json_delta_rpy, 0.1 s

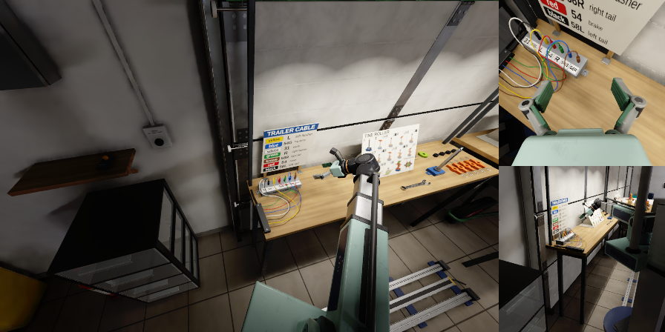R 722 72 170, 25 69 -68, 94 -34 0, 96. Base. Camera 31 199 807, 66 25 -71, 35 -93 0

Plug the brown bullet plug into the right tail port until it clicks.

{"done": true}
